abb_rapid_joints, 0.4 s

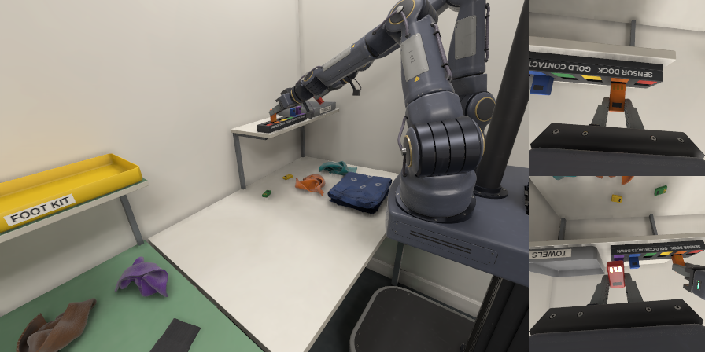R joints -52 18 -51 109 -18 5 12, 579 -195 429, 82 6 -57, -7 100 1, 27. L joints -63 59 -58 86 -15 5 48, 672 3 394, 88 1 -48, -1 100 1, 27. Torso joints 551. Base. Camera -5 784 563, 65 -65 -41, -73 -67 -9
T_ROB_R: MoveAbsJ [-52.2,18.2,-51.5,109.0,-17.5,5.3,11.8], vmax, fine, tool0;
T_ROB_R: g_MoveTo 26.7;
T_ROB_L: MoveAbsJ [-62.8,59.0,-58.0,86.0,-15.2,5.2,47.9], vmax, fine, tool0;
T_ROB_L: g_MoveTo 26.7;
Set_torso [551.0];
Set_base [0.0,0.0,0.0];

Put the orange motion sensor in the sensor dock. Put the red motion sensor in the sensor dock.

T_ROB_R: g_MoveTo 0.0;
T_ROB_L: MoveAbsJ [-63.2,59.3,-58.3,86.5,-15.0,4.8,48.1], vmax, fine, tool0;
T_ROB_L: g_MoveTo 0.7;
